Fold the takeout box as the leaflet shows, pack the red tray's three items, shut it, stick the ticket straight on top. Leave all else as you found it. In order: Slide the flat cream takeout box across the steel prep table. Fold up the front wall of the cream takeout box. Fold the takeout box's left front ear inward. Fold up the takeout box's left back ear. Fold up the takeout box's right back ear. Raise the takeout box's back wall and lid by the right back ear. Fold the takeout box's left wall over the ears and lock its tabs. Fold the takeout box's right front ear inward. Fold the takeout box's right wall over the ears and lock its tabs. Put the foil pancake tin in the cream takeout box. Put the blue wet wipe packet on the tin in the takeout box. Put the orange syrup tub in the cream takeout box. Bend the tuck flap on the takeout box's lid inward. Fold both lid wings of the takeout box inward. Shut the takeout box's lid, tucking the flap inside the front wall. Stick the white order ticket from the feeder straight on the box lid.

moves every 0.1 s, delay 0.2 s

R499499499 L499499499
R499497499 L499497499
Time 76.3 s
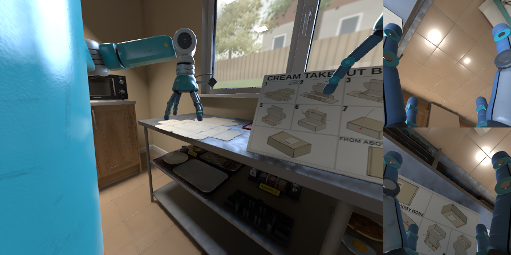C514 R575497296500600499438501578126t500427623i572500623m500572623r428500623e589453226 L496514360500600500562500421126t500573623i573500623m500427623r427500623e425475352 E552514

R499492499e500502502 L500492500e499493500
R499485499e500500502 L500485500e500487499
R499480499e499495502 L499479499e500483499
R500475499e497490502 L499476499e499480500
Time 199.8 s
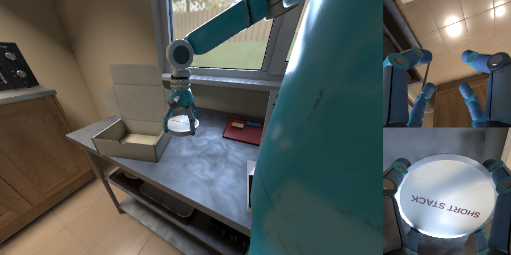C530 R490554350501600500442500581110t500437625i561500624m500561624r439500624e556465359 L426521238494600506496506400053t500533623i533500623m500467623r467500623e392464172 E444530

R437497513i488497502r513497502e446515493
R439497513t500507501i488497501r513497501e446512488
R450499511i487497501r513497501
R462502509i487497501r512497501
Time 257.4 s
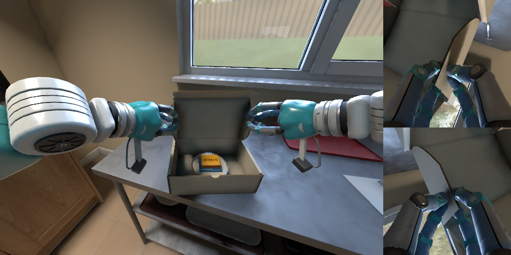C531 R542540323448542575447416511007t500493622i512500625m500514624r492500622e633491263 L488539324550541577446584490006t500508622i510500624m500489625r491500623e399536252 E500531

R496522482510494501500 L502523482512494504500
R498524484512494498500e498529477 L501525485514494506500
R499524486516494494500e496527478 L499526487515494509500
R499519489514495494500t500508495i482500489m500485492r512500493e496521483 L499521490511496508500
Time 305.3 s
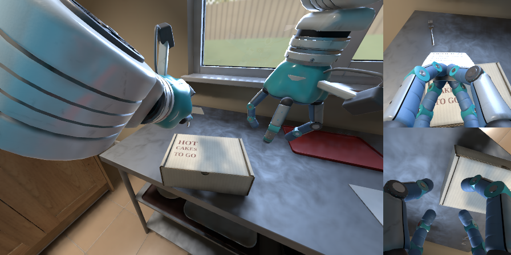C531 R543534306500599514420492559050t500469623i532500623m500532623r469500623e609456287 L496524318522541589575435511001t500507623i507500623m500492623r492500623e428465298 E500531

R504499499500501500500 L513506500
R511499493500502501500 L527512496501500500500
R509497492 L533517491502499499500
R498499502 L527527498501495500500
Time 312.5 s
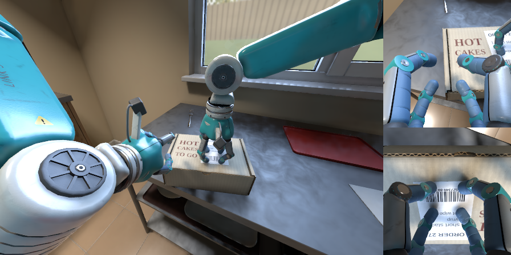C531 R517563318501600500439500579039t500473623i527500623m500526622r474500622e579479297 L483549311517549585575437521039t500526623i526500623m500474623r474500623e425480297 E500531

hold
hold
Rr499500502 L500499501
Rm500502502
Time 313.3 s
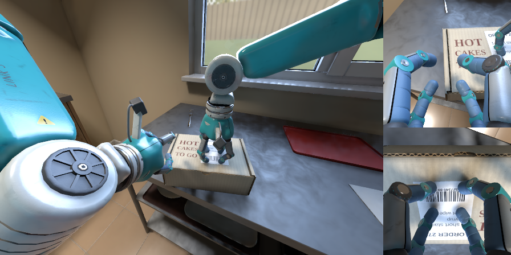C531 R517563318501600501439500579039t500473623i527500623m500526623r474500623e579479297 L483550311517549586575437521039t500526623i526500623m500473623r474500623e425480297 E500531

R505470498m500501500r499500500e510479500 L500496500
R511469496t500497500i503500500m500502499r497500499 L500496499t500503500i504500500m500497500r496500500
R520475493r498500499 L500497499t500503500m500497500r497500500
R528482491t500497500i504500500m500503499r497500499 L500497499t500504500i504500500m500496500r496500500
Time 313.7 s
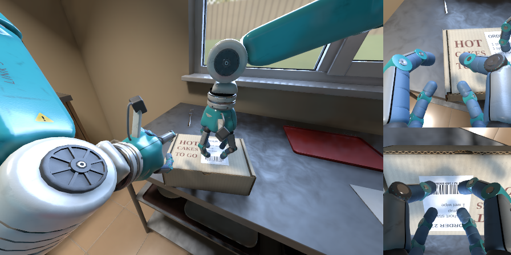C531 R518556317501600500438501579042t500473623i527500623m500528624r472500624e582474297 L483549311517549585575437521045t500529623i529500623m500471623r471500623e425479297 E500531

R532485490t500497500i504500501m500504500r497500500 L501496499
R532486489t500497500i504500500m500504500r496500500 L500496499t500503500i504500500m500496500r496500500
R532486489t500496500i505500500m500505500r495500500 L500496499t500503500
R533487489e530485486 L500497499t500504500i504500500m500496500r496500500
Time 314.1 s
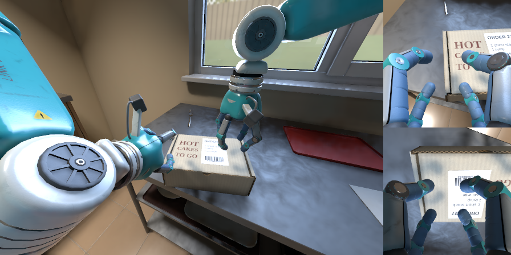C531 R529548314500600499439501579048t500469623i531500623m500531623r469500623e594468295 L483548311517549585575437521053t500533623i533500623m500467623r467500623e425479297 E500531

R533487489t500495500i505500500m500505500r495500500 L500497499
R532486490 L500496499t500503500i504500500m500496500r496500500
R528487491t500495500i504500500m500504500r496500500 L500495499
R523490492t500497500 L500496499t500502500
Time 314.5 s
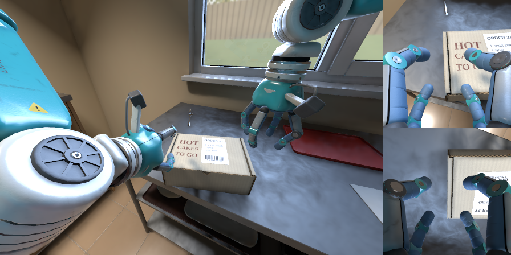C531 R544541310500600499439501579057t500465623i536500623m500535623r465500623e607461288 L483546311517549585575438521061t500537623i537500623m500463623r463500623e425477297 E500531

R513495495
R504498498
hold
hold
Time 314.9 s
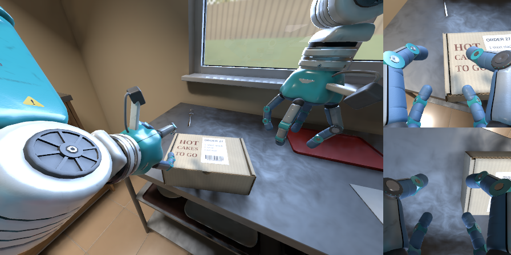C531 R554537307500600499439501579065t500461623i539500623m500539623r461500623e616458282 L483545311517549585575437521065t500539623i539500623m500461623r461500623e425477297 E500531

hold
hold
hold
L500499498
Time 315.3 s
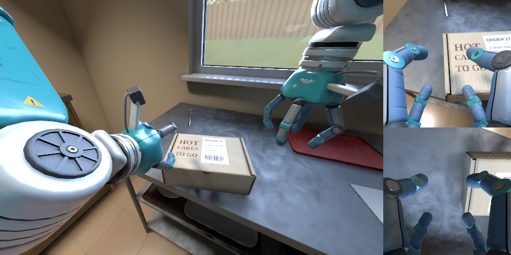C531 R554537307500600499439501579065t500460623i539500623m500539623r461500623e616458282 L483545311517549585575437521066t500540623i539500623m500461623r461500623e425477297 E500531

hold
hold
hold
L494491501500502500500t500502500i502500500m500498500r498500500
L486483503500503500500t500504500i504500500m500496500r496500500
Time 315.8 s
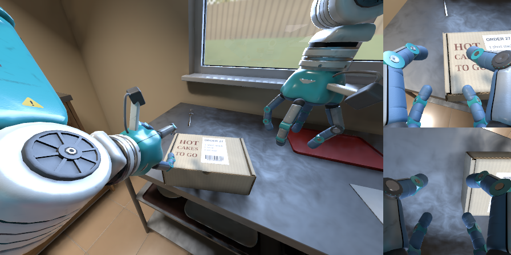C531 R554537307500600499439501579065t500460623i539500623m500539623r461500623e616458282 L483545311517549585575437521066t500540623i539500623m500461623r461500623e425477297 E500531

L480478505500505500500
L477476506500506500500t500503500i504500500m500496500r496500500
L480477506500505500500t500502500
L484481504500503500500
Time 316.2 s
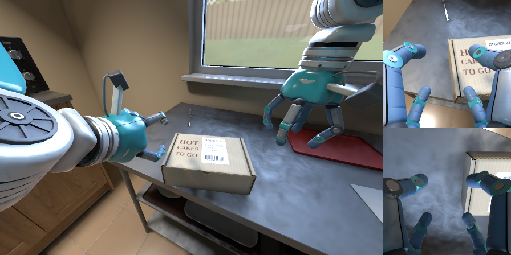C531 R554537307500600499439501579065t500460623i539500623m500539623r461500623e616458282 L477538313522549584576437516072t500543623i543500623m500457623r457500623e418469297 E500531

L491489502500502500500
L497496500
hold
hold
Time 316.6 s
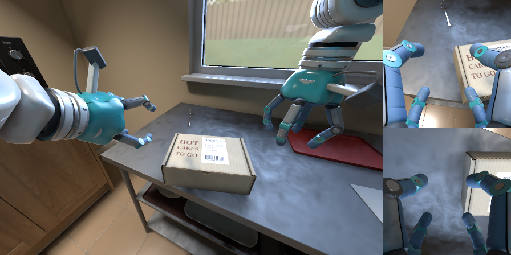C531 R554537307500600499439501579065t500460623i539500623m500539623r461500623e616458282 L471532315526549583577437513076t500544623i544500623m500456623r456500623e408459294 E500531

hold
hold
hold
hold
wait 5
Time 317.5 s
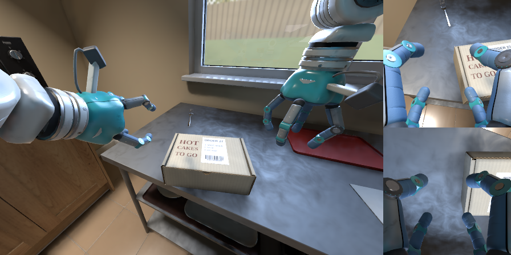C531 R554537307500600499439501579065t500460623i539500623m500539623r461500623e616458282 L471532315526549583577437513076t500544623i545500623m500456623r455500623e408459293 E500531

hold
hold
hold
hold
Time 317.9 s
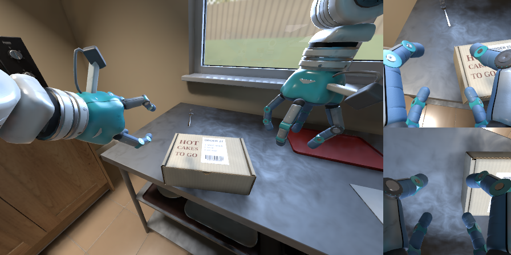C531 R554537307500600499439501579065t500460623i539500623m500539623r461500623e616458282 L471532315526549583577437513076t500544623i545500623m500456623r455500623e408459293 E500531

done
